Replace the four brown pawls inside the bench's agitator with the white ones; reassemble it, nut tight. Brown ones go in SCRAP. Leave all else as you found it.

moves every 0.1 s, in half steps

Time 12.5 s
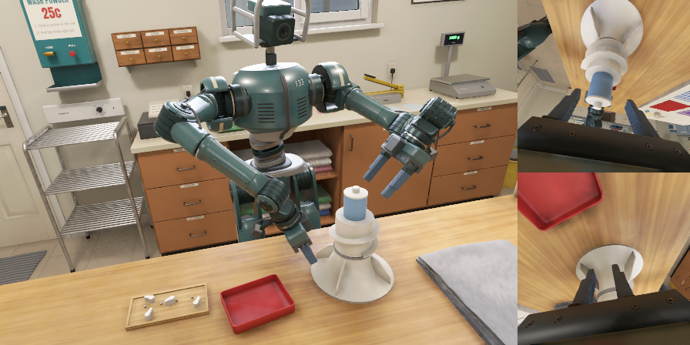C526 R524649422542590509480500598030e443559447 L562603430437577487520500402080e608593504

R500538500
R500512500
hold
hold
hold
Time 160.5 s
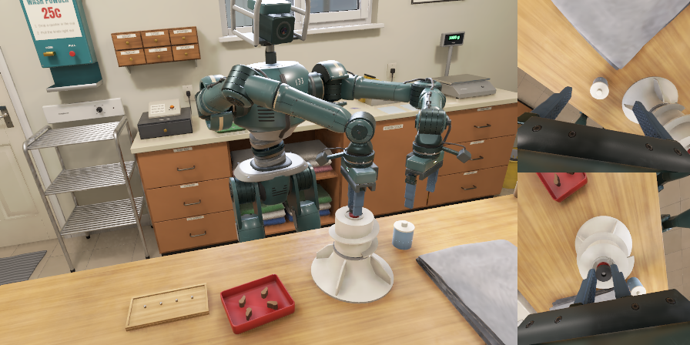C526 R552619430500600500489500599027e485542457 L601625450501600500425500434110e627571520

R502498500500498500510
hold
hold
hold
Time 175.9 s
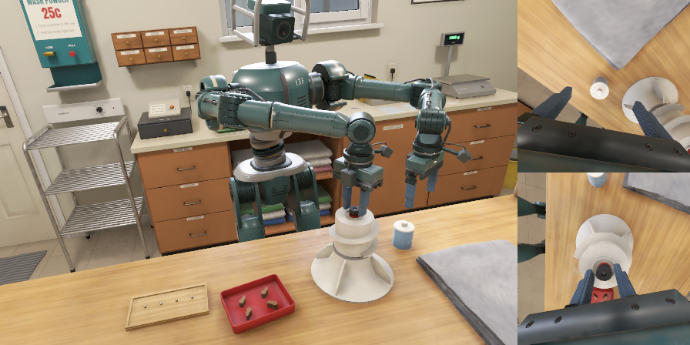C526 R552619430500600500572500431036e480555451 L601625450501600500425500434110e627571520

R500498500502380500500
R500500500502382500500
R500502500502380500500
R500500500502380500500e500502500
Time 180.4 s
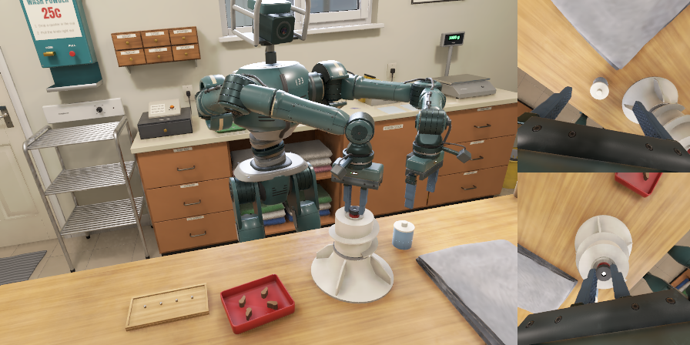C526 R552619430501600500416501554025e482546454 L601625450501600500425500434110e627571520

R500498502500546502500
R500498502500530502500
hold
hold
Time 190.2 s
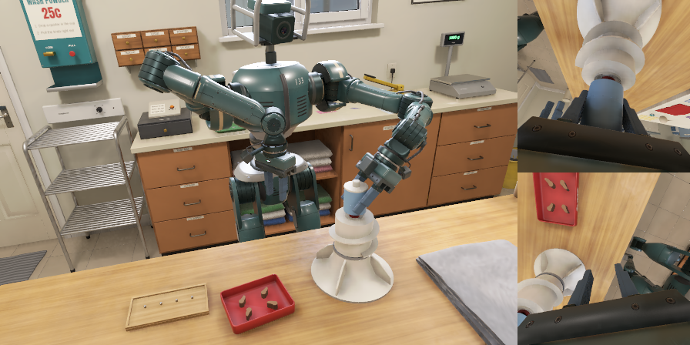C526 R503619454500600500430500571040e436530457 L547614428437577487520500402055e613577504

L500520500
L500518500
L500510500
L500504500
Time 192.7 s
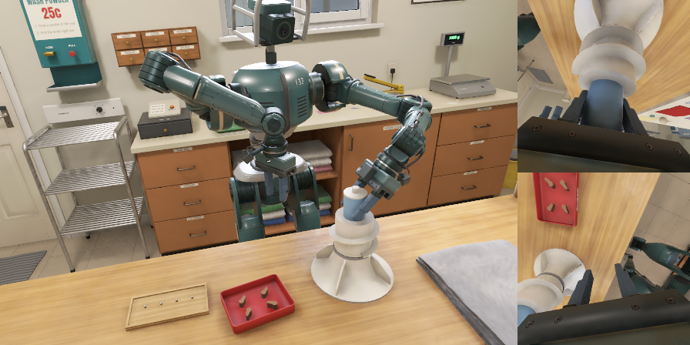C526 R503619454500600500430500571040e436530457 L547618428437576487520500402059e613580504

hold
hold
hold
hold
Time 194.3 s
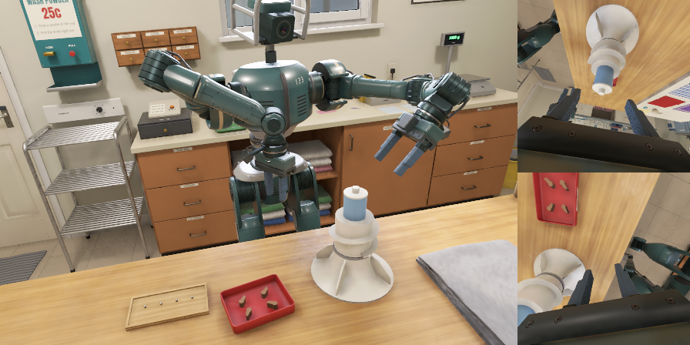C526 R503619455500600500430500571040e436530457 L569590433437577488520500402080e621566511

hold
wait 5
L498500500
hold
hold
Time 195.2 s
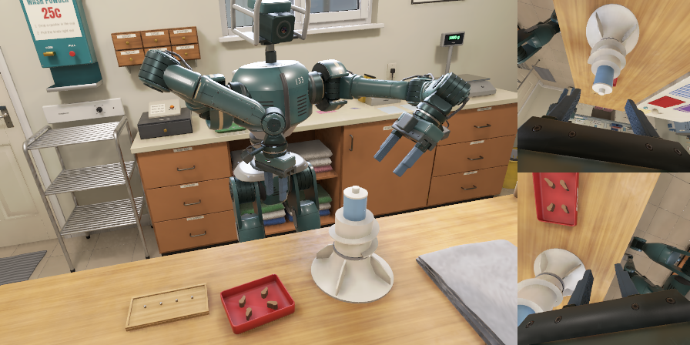C526 R503619455500600500430500571040e436529457 L569590433437577488520500402080e620566511

hold
hold
hold
hold
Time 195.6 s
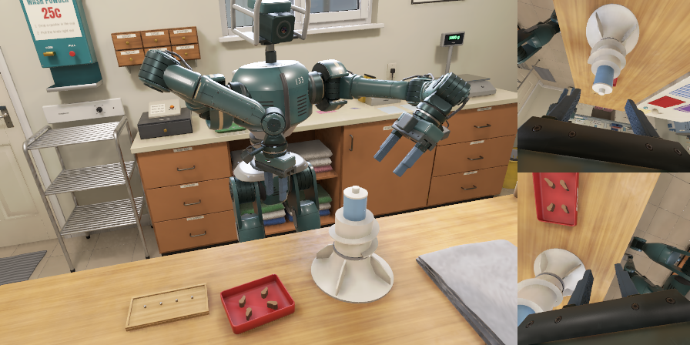C526 R503619455500600500430500571040e436529457 L569590433437577488520500402080e620566511

hold
hold
hold
hold
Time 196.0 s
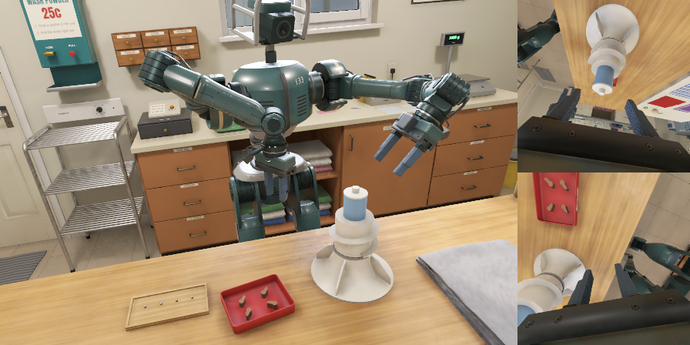C526 R503619455500600500430500571040e436529457 L569590433437577488520500402080e620566511

done
